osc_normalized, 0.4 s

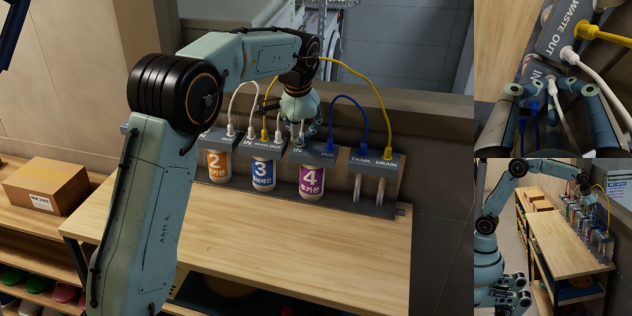R 582 -124 176, 28 -1 -96, 96 0 28, 16, tips 0 -17 147, 15 9 147, -13 7 148. Base. Camera -277 -303 718, 76 31 -57, 34 -94 -5

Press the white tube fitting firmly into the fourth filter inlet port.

[0.001, -0.001, -0.009, 0.000, 0.000, 0.000, 1.00, 0.000, 0.098, -0.052, -0.114, -0.070, -0.077, 0.122, -0.068, -0.082, 0.000, 0.000, 0.000]
